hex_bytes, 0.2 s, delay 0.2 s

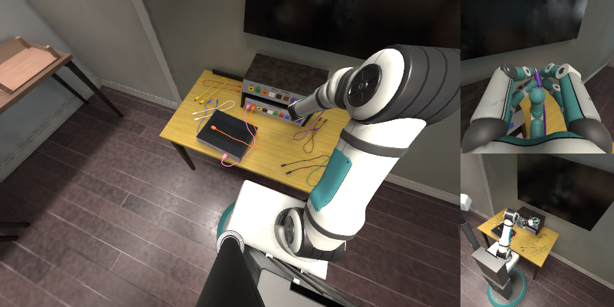R 491 493 541, 87 2 50, 28 81 -52, 23, tips 0 -22 147, 21 -7 147, 10 10 147, 12 -17 93, -7 -3 142. Base. Camera 1637, 0 91 42, 100 0 0

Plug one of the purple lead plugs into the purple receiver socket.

90766A7F18957547FAF3B800800800800800800800800800800800800800800800800800800
